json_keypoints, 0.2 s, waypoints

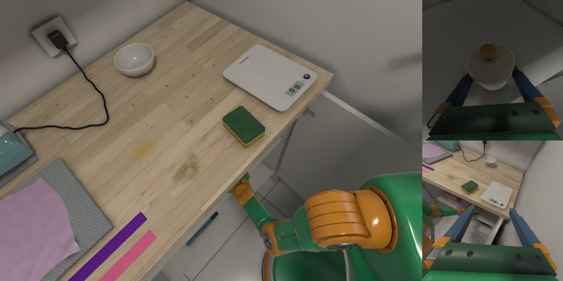R 318 -19 1119, 41 76 -50, 90 -41 11, 80. L 377 348 541, 72 26 -64, 34 -94 -1, 80. Camera -5 335 1434, 50 7 -86, -1 -100 -9
{"right": {"points": [268.9, -110.8, 1179.4, 273.1, 1.4, 1113.8, 363.4, -39.9, 1125.2]}, "left": {"points": [290.5, 316.5, 617.5, 393.9, 301.1, 540.2, 360.1, 395.2, 540.9]}}

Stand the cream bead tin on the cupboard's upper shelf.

{"right": {"points": [268.6, -110.8, 1179.3, 272.9, 1.4, 1113.8, 363.2, -39.9, 1125.3]}, "left": {"points": [285.2, 314.7, 620.2, 388.6, 299.4, 542.8, 354.7, 393.5, 543.5]}}
